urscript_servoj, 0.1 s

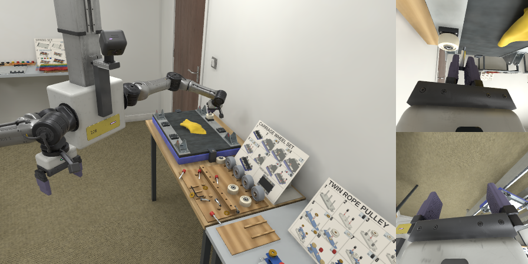R joints 149 74 -130 109 110 -103 31, 406 -448 399, 0 0 -100, 0 -100 0, 94. L joints 67 90 -82 72 66 -101 122, 268 798 171, -52 32 -79, -61 -79 8, 15. Torso joints 320. Base. Camera 1060 -832 932, -42 78 -46, 86 50 7
servoj([2.6069, 1.2884, -2.2603, 1.8941, 1.9119, -1.7939, 0.5479]) # right
rq_move(0) # right
servoj([1.1746, 1.5730, -1.4298, 1.2492, 1.1485, -1.7592, 2.1340]) # left
rq_move(214) # left
set_torso([0.320])
set_base([0.000, 0.000, 0.0000])

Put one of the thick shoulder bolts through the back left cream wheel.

servoj([1.1387, 1.5413, -1.4402, 1.1107, 1.0497, -1.6872, 2.1017]) # left
rq_move(255) # left
set_base([0.000, 0.000, 0.0002])
